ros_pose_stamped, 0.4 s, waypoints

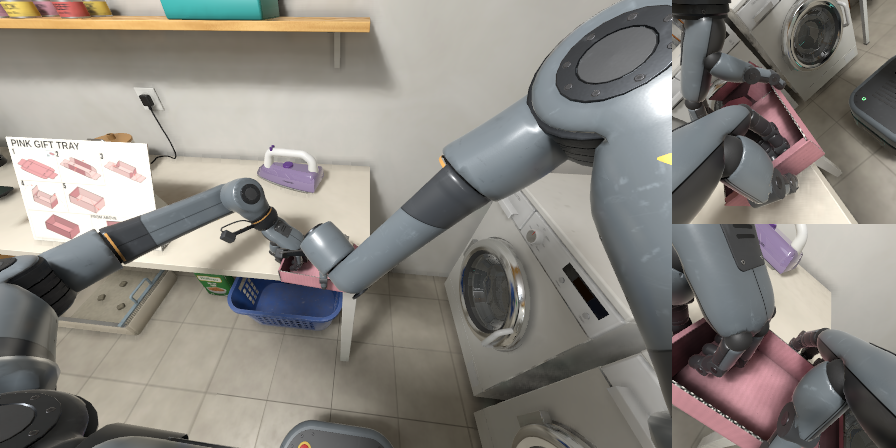R 494 70 36, 0 1 -100, 100 -4 0, 96, tips 17 -19 118, 30 114 118, 6 114 120, -18 110 119. L 491 181 24, 1 13 -99, 9 99 13, 13, tips 16 -32 123, 25 -62 123, 6 -61 123, -14 -60 120. Base. Camera 131 10 537, 71 8 -70, 11 -99 0
right_pose: {position: {x: 0.4944, y: 0.0700, z: 0.0359}, orientation: {x: -0.723, y: -0.691, z: -0.003, w: 0.003}}
right_gripper: {position: 0.0960}
right_thumb: {thumb_x: 0.0169, thumb_y: -0.0185, thumb_z: 0.1180}
right_index: {index_x: 0.0299, index_y: 0.1136, index_z: 0.1180}
right_middle: {middle_x: 0.0056, middle_y: 0.1137, middle_z: 0.1204}
right_ring: {ring_x: -0.0183, ring_y: 0.1102, ring_z: 0.1191}
left_pose: {position: {x: 0.4908, y: 0.1812, z: 0.0239}, orientation: {x: 0.045, y: 0.997, z: 0.064, w: 0.005}}
left_gripper: {position: 0.0126}
left_thumb: {thumb_x: 0.0161, thumb_y: -0.0321, thumb_z: 0.1233}
left_index: {index_x: 0.0249, index_y: -0.0616, index_z: 0.1230}
left_middle: {middle_x: 0.0056, middle_y: -0.0608, middle_z: 0.1226}
left_ring: {ring_x: -0.0138, ring_y: -0.0601, ring_z: 0.1202}
base: {forward: 0.0000, left: 0.0000, turn_left: 0.000}

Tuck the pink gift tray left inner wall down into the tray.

right_pose: {position: {x: 0.4944, y: 0.0699, z: 0.0351}, orientation: {x: -0.723, y: -0.691, z: -0.008, w: -0.002}}
right_thumb: {thumb_x: 0.0168, thumb_y: -0.0183, thumb_z: 0.1181}
right_index: {index_x: 0.0299, index_y: 0.1126, index_z: 0.1190}
right_middle: {middle_x: 0.0056, middle_y: 0.1139, middle_z: 0.1204}
right_ring: {ring_x: -0.0182, ring_y: 0.1102, ring_z: 0.1191}
left_pose: {position: {x: 0.4897, y: 0.1729, z: 0.0131}, orientation: {x: 0.028, y: 0.997, z: 0.068, w: 0.003}}
left_gripper: {position: 0.0337}
left_thumb: {thumb_x: 0.0168, thumb_y: -0.0220, thumb_z: 0.1242}
left_index: {index_x: 0.0258, index_y: -0.0706, index_z: 0.1247}
left_middle: {middle_x: 0.0056, middle_y: -0.0716, middle_z: 0.1241}
left_ring: {ring_x: -0.0148, ring_y: -0.0701, ring_z: 0.1212}
